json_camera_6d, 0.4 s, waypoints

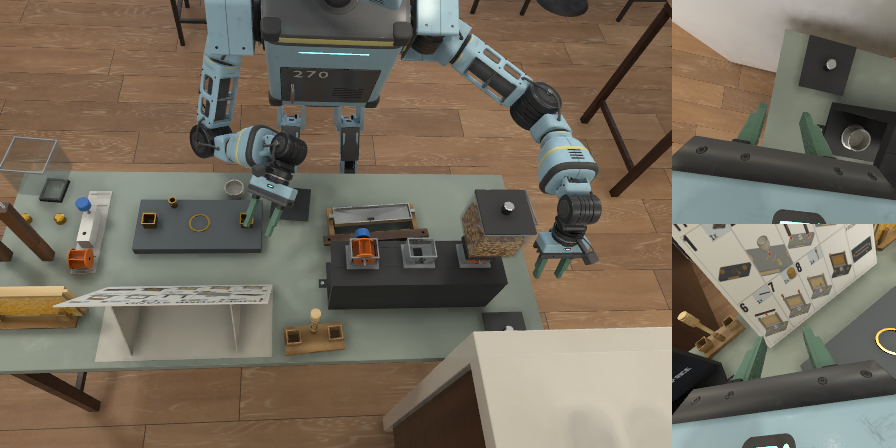R -194 7 1206, -37 93 5, -90 -37 22, 51. L 539 124 1229, -5 76 65, -100 1 -9, 47. Base. Camera 1210, 8 -50 -86
{"right": {"position": [-0.194, 0.007, 1.206], "rotation": [-0.226, -0.033, -0.974, -0.901, -0.372, 0.222], "gripper": 0.051}, "left": {"position": [0.539, 0.124, 1.229], "rotation": [0.071, 0.653, -0.754, -0.996, 0.008, -0.087], "gripper": 0.047}, "base": [0.000, 0.000, 0.000]}

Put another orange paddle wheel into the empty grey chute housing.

{"right": {"position": [-0.318, 0.018, 1.206], "rotation": [-0.471, 0.075, -0.879, -0.769, -0.524, 0.367], "gripper": 0.044}, "left": {"position": [0.540, 0.124, 1.229], "rotation": [0.071, 0.653, -0.754, -0.996, 0.008, -0.087], "gripper": 0.047}, "base": [0.000, 0.000, 0.000]}
